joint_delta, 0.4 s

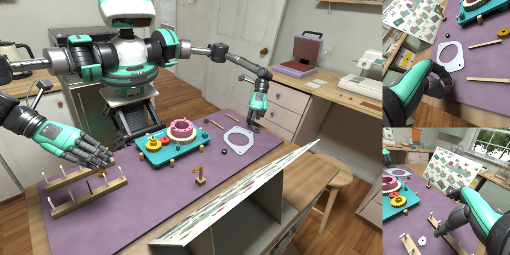R joints 128 79 -120 90 138 -52 -25, 524 -329 177, -1 46 -89, 88 42 21, 96, tips 15 -12 123, 21 104 125, 4 106 126, -13 106 122, -27 101 104. L joints 87 66 -83 75 117 -63 -56, 552 357 49, 0 -1 -100, -56 83 0, 9, tips 15 -34 124, 24 -57 125, 7 -59 125, -10 -40 61, -21 -40 55. Torso joints 227. Base. Camera 1005 -380 558, -64 52 -57, 61 79 4

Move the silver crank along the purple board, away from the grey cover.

R500501500500500500500500t500500501i500502500m500499500l500503498 L509508505515495491514491t502480492i497510496m499511495r500499496l500499497 B500500500
